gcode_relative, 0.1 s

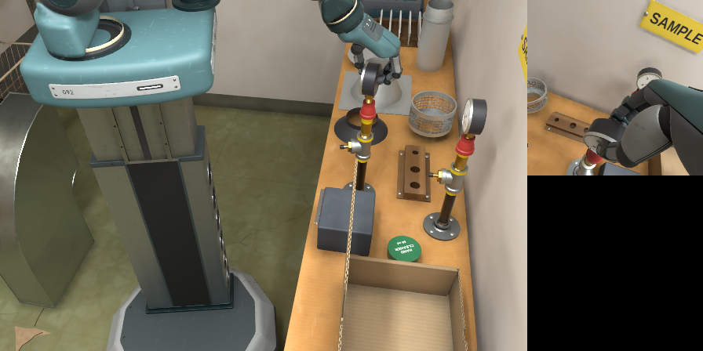R 26 494 336, -32 3 -95, 42 90 -12, 21, tips 15 29 124, 21 65 125, 4 66 125. Base. Camera 832 285 862, -72 -1 -70, 4 100 -5

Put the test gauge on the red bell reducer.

G91 G1 X0.1 Y-0.2 Z-0.6 A0.0 B0.0 C0.0 S6.4
